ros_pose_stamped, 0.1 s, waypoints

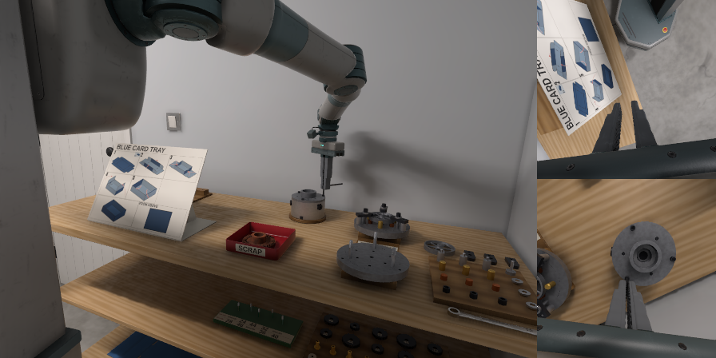R 760 -405 122, 1 0 -100, 71 70 0, 4. L 424 360 368, 0 0 -100, -93 37 0, 19. Base. Camera -370 -477 390, 95 24 -21, 25 -97 1
right_pose: {position: {x: 0.7595, y: -0.4055, z: 0.1218}, orientation: {x: 0.386, y: 0.922, z: 0.000, w: 0.003}}
right_gripper: {position: 0.0044}
left_pose: {position: {x: 0.4241, y: 0.3597, z: 0.3683}, orientation: {x: -0.561, y: 0.828, z: 0.000, w: 0.000}}
left_gripper: {position: 0.0186}
base: {forward: 0.0000, left: 0.0000, turn_left: 0.000}

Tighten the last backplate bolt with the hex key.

right_pose: {position: {x: 0.7574, y: -0.4094, z: 0.1199}, orientation: {x: 0.565, y: 0.825, z: -0.001, w: 0.001}}
right_gripper: {position: 0.0000}
left_pose: {position: {x: 0.4244, y: 0.3595, z: 0.3683}, orientation: {x: -0.560, y: 0.829, z: -0.002, w: 0.001}}
base: {forward: 0.0000, left: 0.0003, turn_left: 0.001}
